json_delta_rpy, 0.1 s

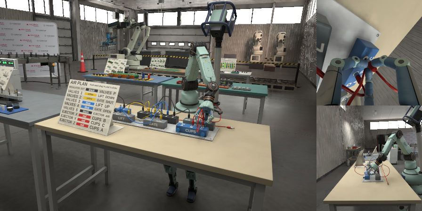R 533 263 71, 66 0 -75, 75 0 66, 12, tips 0 -12 131, 13 7 132, -14 7 132. Base. Camera 1793 535 510, -88 -40 -25, -42 91 3

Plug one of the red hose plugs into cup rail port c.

{"arm": {"grip": 0.18}}
